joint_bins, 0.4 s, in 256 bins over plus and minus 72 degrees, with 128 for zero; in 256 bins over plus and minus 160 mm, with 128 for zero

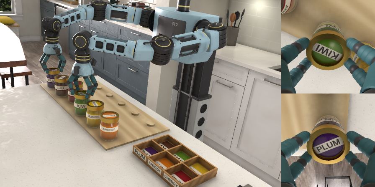R joints 98 41 -111 64 -78 78 -156, 586 -314 104, 0 0 -100, 100 -4 0, 52, tips 19 -34 130, 19 35 131, -19 35 131, -19 -34 131. L joints 77 -3 -67 42 -116 95 159, 588 16 105, 0 0 -100, -48 88 0, 53, tips 19 34 130, 19 -35 131, -19 -35 131, -19 34 131. Torso joints 792. Base. Camera 1081 1021 576, -58 -72 -38, -80 59 9

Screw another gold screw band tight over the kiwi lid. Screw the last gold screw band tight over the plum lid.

132 126 120 128 134 125 210 85 128 128 128 128 128 128 128 128 128 128 128 128 130 128 122 127 133 126 46 86 128 128 128 128 128 128 128 128 128 128 128 128 128 128 128 128
